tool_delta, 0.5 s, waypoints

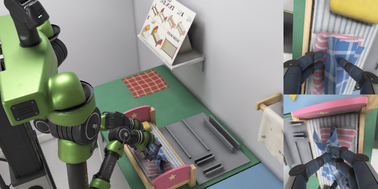R -33 1111 995, 31 94 14, -86 34 -39, 0, tips 0 -6 142, 12 6 145, -12 -2 144. L -100 1163 1120, 18 98 11, 84 -21 51, 28, tips 0 23 146, 12 -22 147, -12 -22 147. Base. Camera 1292, -5 61 79, 100 8 0

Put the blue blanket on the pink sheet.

R500500500t500515492i500487493m500488493 L500500500500500500481t500490500i500510500m500510500 B500500500
